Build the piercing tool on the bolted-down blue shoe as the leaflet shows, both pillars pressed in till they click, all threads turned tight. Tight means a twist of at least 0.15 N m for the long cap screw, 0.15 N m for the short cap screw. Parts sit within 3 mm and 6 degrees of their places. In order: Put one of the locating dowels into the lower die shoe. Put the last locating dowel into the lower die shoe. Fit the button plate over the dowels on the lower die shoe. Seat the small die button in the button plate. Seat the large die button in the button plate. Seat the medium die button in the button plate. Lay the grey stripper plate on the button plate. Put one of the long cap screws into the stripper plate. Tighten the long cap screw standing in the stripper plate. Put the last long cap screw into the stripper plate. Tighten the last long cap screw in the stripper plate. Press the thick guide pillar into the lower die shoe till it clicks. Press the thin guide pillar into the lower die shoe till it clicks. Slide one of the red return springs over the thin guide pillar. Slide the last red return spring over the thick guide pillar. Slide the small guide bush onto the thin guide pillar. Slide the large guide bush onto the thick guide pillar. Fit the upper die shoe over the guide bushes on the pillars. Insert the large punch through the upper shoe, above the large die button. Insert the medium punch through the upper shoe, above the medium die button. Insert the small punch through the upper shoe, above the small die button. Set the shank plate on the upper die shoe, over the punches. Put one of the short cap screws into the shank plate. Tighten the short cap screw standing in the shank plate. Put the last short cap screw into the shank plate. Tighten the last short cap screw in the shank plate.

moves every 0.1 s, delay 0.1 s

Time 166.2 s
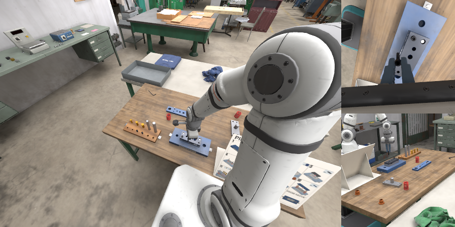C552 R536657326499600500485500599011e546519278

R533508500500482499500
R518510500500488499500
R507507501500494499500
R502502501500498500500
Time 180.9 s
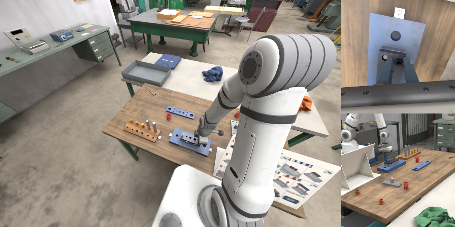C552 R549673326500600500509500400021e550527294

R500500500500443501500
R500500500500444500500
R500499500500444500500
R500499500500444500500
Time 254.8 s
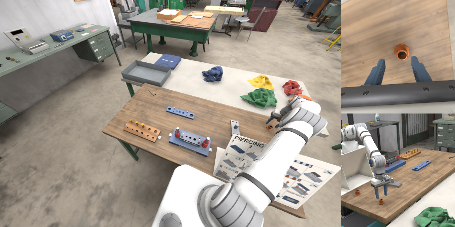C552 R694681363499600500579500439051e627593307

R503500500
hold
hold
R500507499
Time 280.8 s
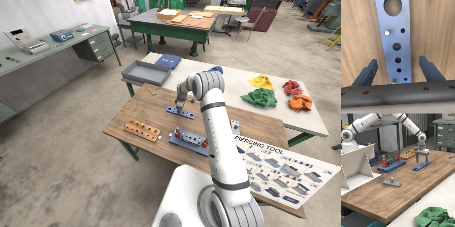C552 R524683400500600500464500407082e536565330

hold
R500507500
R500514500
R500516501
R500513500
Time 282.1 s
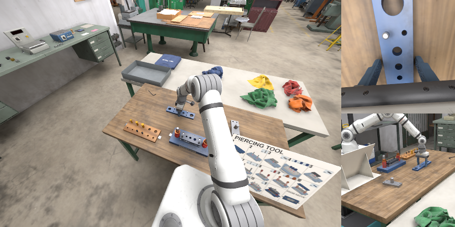C552 R524690400500600500464500407058e536569332

R500500500500500500460
R500500500500500500490
R500500500500500500490
R500500500500500500490
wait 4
R500490500
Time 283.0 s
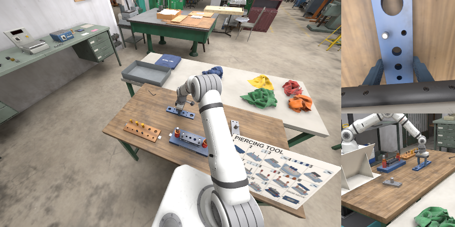C552 R524690400500600500464500407056e536569332

R501478498
R503463489
R507454477
R511451465
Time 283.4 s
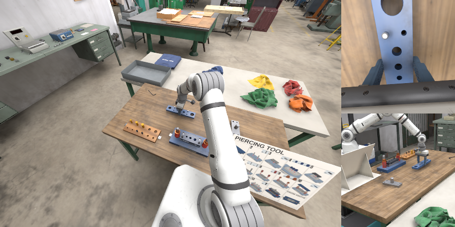C552 R525682396500600500464500407056e537559326

R514456458500501500500
R515463453
R515467451500501500500
R515468452
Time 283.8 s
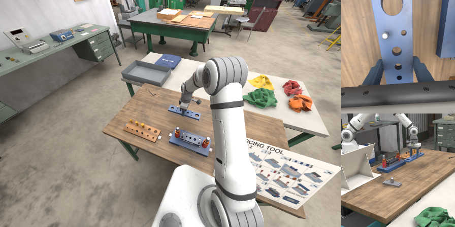C552 R531666379500600500463500407056e541540311

R515468452
R515469453
R513471457500501500500
R510477467
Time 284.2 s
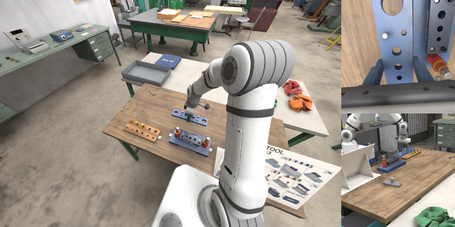C552 R537655359500600500462500407056e545527294

R506484479
R503491491
hold
R500495500
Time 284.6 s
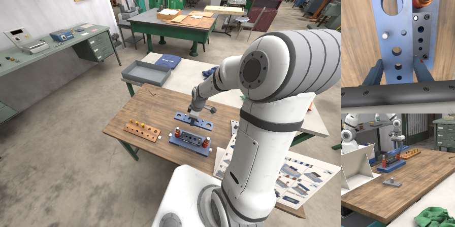C552 R539651351500600500462500408056e546524289

hold
hold
hold
R500495499
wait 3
R499495491
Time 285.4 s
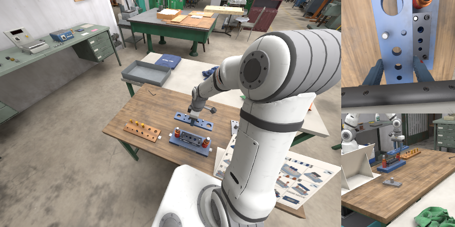C552 R539651351500600500462500408056e546524288

R498495481
R496496470
R496497465499500499500
R497499468
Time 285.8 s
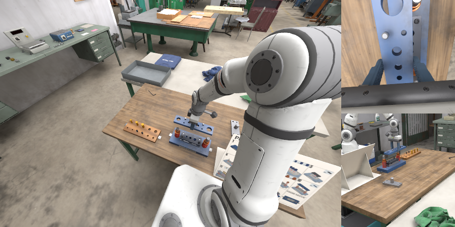C552 R538652340501600500462500408056e546521282

R498500476
R499502486
R499503493
R499501497
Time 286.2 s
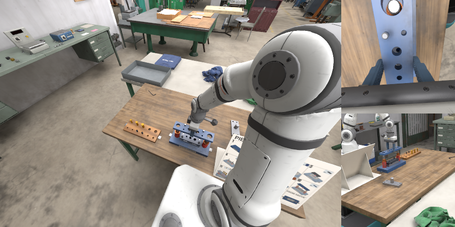C552 R537654333501600499462500408056e545520280

hold
hold
hold
R501498499
R501500499
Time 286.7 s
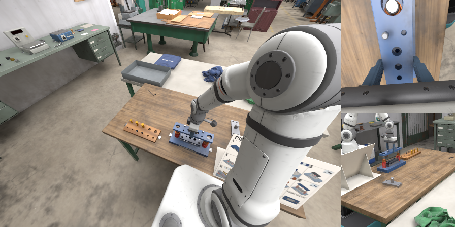C552 R537655333501600499462500408056e545521281

R500501499
R500501500
R500501500
R500501500
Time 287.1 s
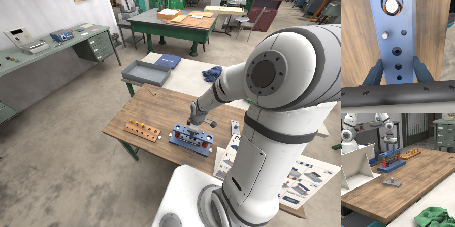C552 R537658333501600499462499408056e545522283

R500500499
R500501499
R500501499
R500501500
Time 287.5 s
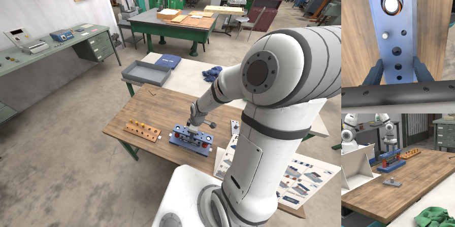C552 R537660333501600499462499408056e545523285

R500500500
R500500499
R500501499
R500501499
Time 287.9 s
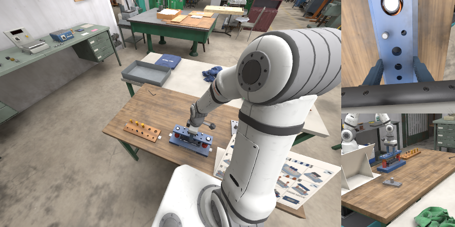C552 R537662333501600499462499408056e544524288

R500501499
R500501499
R500501499
R500501499
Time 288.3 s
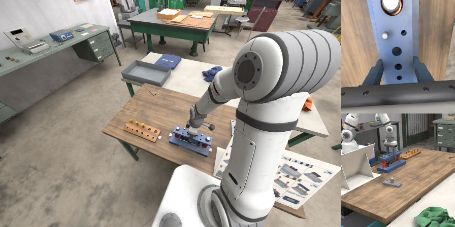C552 R537665333501600499462500408056e544525290

R500501499
R500501499
R500501499
R500499499
